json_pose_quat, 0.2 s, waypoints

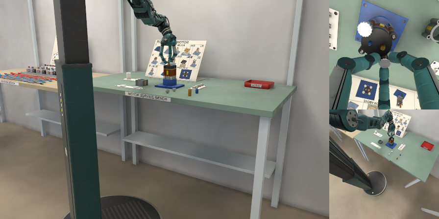R 492 330 1002, 0 0 -100, -36 93 0, 19, tips 0 -17 153, 16 9 153, -16 9 153. Base. Camera -300 -1185 1166, 43 86 -26, 89 -45 0
{"arm": {"position": [0.492, 0.330, 1.002], "rotation": [0.002, -0.185, 0.983, 0.001], "gripper": 0.019, "thumb": [0.000, -0.017, 0.153], "index": [0.016, 0.009, 0.153], "middle": [-0.016, 0.009, 0.153]}, "base": [0.000, 0.000, 0.000]}

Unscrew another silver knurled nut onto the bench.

{"arm": {"rotation": [0.001, -0.268, 0.963, 0.001], "gripper": 0.002, "thumb": [0.000, -0.011, 0.150], "index": [0.007, 0.004, 0.148], "middle": [-0.008, 0.004, 0.148]}}
